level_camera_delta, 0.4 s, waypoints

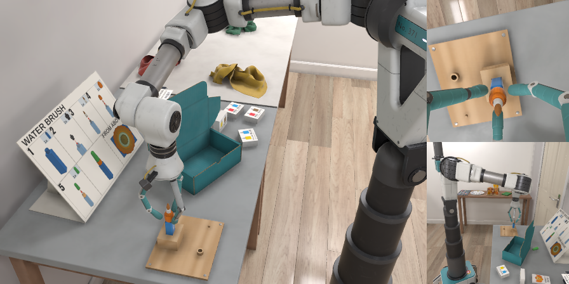R -112 789 750, 0 100 0, -58 0 82, 32, tips 0 -22 199, 19 11 200, -19 11 199. Base. Camera 893, 0 60 80, 100 0 0

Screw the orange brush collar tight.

R500499498500461500501t500500500i500500500m500500500 B500500500
